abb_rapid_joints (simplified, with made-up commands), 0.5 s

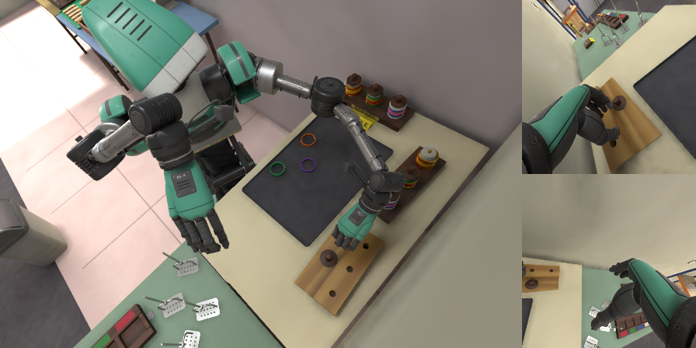R joints 133 6 -76 52 -106 102 -128, 586 -18 471, 0 0 -100, 99 -17 0, 96, tips 15 -12 123, 21 106 124, 4 106 125, -13 107 122, -28 104 102. L joints 90 43 -73 54 112 -78 -67, 631 262 106, -1 0 -100, -27 96 0, 40, tips 15 -19 124, 21 -74 125, 4 -75 126, -12 -75 121, -28 -77 109. Torso joints 204. Base. Camera 865 65 985, -53 5 -85, 40 89 -20
T_ROB_R: MoveAbsJ [132.7,6.1,-76.2,52.2,-105.7,102.2,-128.0], v10, fine, tool0;
T_ROB_R: g_MoveTo 96.0;
T_ROB_R: Set_thumb [15.0,-12.0,123.1];
T_ROB_R: Set_index [21.1,105.6,124.2];
T_ROB_R: Set_middle [4.0,106.3,125.3];
T_ROB_R: Set_ring [-12.5,106.7,121.6];
T_ROB_R: Set_little [-28.1,104.4,102.2];
T_ROB_L: MoveAbsJ [89.9,42.6,-73.2,54.4,112.1,-78.3,-66.6], v10, fine, tool0;
T_ROB_L: g_MoveTo 40.2;
T_ROB_L: Set_thumb [14.7,-19.2,124.5];
T_ROB_L: Set_index [21.3,-74.3,125.2];
T_ROB_L: Set_middle [3.8,-74.5,125.6];
T_ROB_L: Set_ring [-12.4,-74.5,121.3];
T_ROB_L: Set_little [-28.0,-76.8,109.3];
Set_torso [204.1];
Set_base [0.0,0.0,0.0];

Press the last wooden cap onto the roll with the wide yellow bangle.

T_ROB_R: MoveAbsJ [132.7,6.0,-76.2,52.3,-105.7,102.2,-127.9], v10, fine, tool0;
T_ROB_L: MoveAbsJ [87.1,31.3,-73.2,47.1,109.3,-74.4,-68.5], v200, fine, tool0;
T_ROB_L: g_MoveTo 40.1;
T_ROB_L: Set_thumb [14.8,-18.7,124.5];
T_ROB_L: Set_index [21.4,-74.1,125.2];
T_ROB_L: Set_middle [3.8,-74.6,125.5];
T_ROB_L: Set_ring [-12.3,-74.4,121.3];
T_ROB_L: Set_little [-27.9,-76.9,109.3];
